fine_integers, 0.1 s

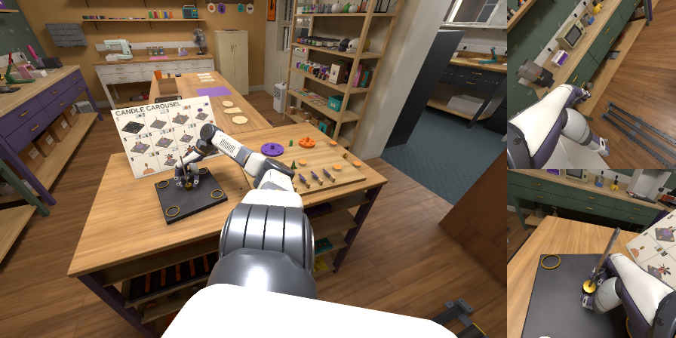R 415 -625 48, -7 38 -92, 98 19 1, 22, tips 15 21 124, 15 73 125, 6 43 74, -10 40 66, -22 39 59. L 555 312 247, 0 0 -100, -100 0 0, 96, tips 15 12 123, 21 -106 124, 4 -106 125, -13 -107 122, -28 -104 102. Base. Head -81 37. Camera 64 -86 577, 13 -78 -61, -99 -16 0
41511,-62455,4807,-17862,-21756,-3740,2150,1468,2140,12416,1525,7261,12519,606,4318,7434,-975,4011,6565,-2159,3892,5925,55487,31244,24748,-22214,22205,17,9600,1505,1196,12310,2111,-10564,12424,402,-10618,12530,-1256,-10692,12153,-2815,-10436,10223,0,0,0,-14080,6514

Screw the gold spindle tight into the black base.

41464,-62484,4806,-14744,-23746,-3213,2179,1465,2149,12417,1504,7294,12520,602,4335,7462,-980,4021,6542,-2080,3956,5946,55462,31278,24751,-22218,22210,-3,9600,1503,1196,12309,2112,-10564,12424,402,-10617,12530,-1257,-10692,12154,-2816,-10435,10223,-8,-6,-3,-14059,6516
